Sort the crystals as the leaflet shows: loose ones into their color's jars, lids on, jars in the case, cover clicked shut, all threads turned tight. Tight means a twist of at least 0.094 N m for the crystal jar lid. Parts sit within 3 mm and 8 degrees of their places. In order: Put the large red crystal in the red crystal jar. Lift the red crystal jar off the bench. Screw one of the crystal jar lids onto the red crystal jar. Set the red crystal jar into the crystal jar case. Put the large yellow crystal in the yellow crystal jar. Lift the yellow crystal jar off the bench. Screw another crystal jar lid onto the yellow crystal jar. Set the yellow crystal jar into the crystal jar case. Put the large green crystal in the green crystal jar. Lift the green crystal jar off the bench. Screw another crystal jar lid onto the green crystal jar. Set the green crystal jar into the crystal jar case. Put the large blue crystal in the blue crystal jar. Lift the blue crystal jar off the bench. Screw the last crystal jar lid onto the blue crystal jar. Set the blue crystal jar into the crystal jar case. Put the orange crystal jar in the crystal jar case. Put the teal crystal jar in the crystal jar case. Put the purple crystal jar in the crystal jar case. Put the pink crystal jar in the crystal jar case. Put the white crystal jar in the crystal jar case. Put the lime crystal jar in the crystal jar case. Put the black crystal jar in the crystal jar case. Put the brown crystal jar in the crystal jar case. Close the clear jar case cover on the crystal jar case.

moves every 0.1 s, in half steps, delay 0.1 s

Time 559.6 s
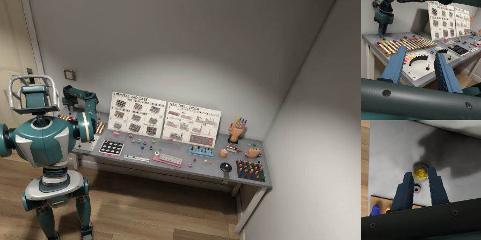C539 R326835652495599511592500539022e386761602 L270791539576500565565500424043e233752440

hold
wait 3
R500482500 L514500511
R498464499500498500500 L531500526
R496450488499496502500 L553500547
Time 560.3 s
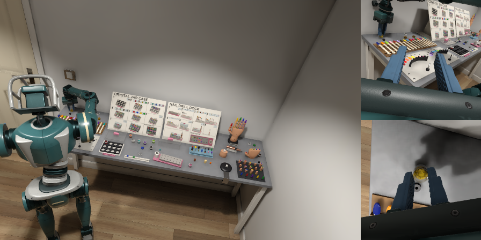C539 R326832652495599511592500539022e386761602 L272791541576500565565500424043e233752440

R493444472499494502500 L572500563
R488442448500492500500 L579500570
R481446425498490499500 L581498571
R478448414498490499500e519456500 L582498569
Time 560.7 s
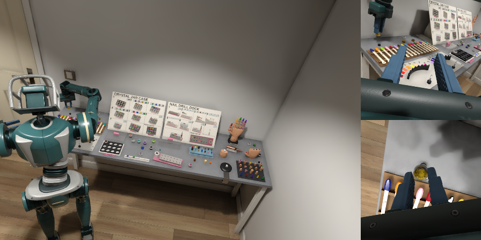C539 R323820643494599511590500544022e391753603 L288791554576500565565500424043e229762450

R477450411498492499500e511456497 L578500567
R476450410498492499500e503458495 L562500552
R474450409500492500500 L539500536
R475450407500492500500 L519500519
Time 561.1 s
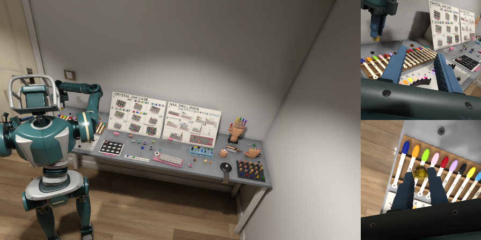C539 R319809624494599510587500550022e395744602 L303791567576500565565500424043e227775465

R477450408498492499500
R477450408497490501500
R476452410497490501500
R476452410500492500500
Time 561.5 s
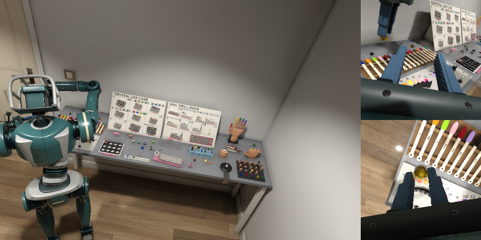C539 R314798604493599510583501556022e393736601 L304791569576500565565500424043e227777468

R474450409500492500500
R476450410498492499500
R477452411498490499500
R474462409500490500500e460464473
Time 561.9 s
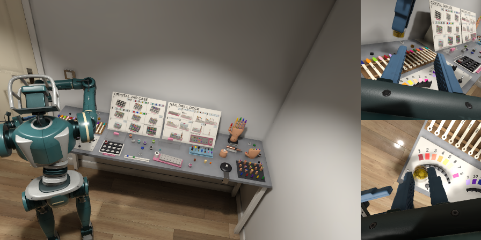C539 R308787584493599509579500561022e387729597 L304791569576500565565500424043e227777468

R472472412500492500500
R476488431500494500500
R482502456499494502500
R491506480
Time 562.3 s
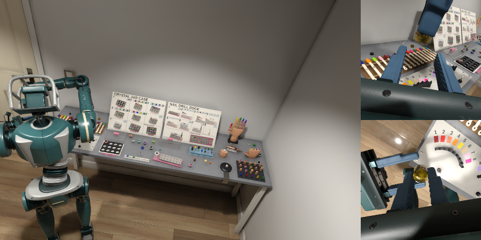C539 R303782567492599509576500565022e378723591 L304791568576500565565500424043e227777468

R496504495
hold
R500500500
R500500500
R499508502
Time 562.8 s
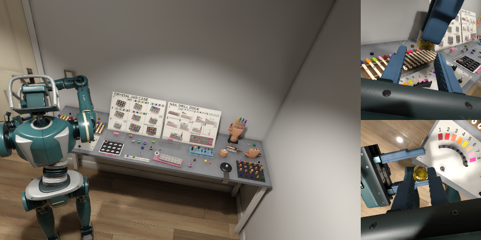C539 R302783566491599508575501566022e376724591 L304791569576500565565500424043e227777468

R497518501
R497522501
R498520499
hold
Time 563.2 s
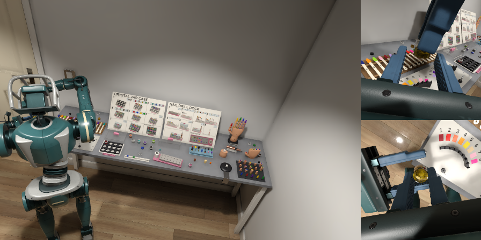C539 R302786566491599509575501566022e375725591 L304791569576500565565500424043e227777468

hold
R500500500
hold
L500500500500498500460
L500500500500498500460
L500500500500500500462
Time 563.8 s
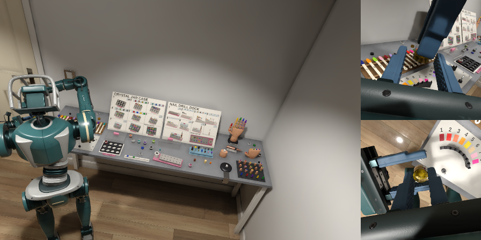C539 R302787566491599509575501566022e375726592 L304791569575500566566500425038e227777468

hold
hold
L501500498
hold
hold
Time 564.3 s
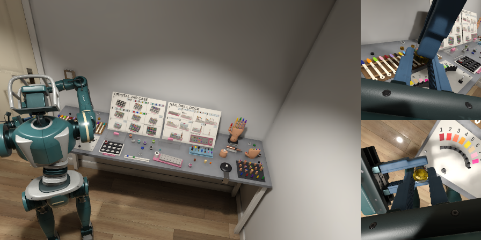C539 R302787566491599508575501566022e375726592 L304791569575500566566500425022e227777468

R499500502501500498513
hold
R500500500500500500500
hold
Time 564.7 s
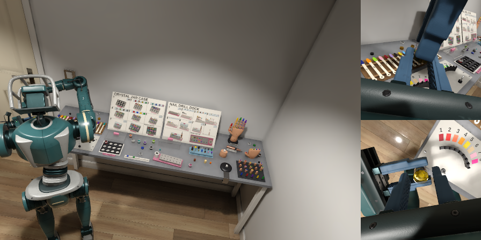C539 R302787566492599509575500566035e375726591 L304791568575500566566500425022e227777468

hold
hold
R502486501
R507472507
R526474530502508501500
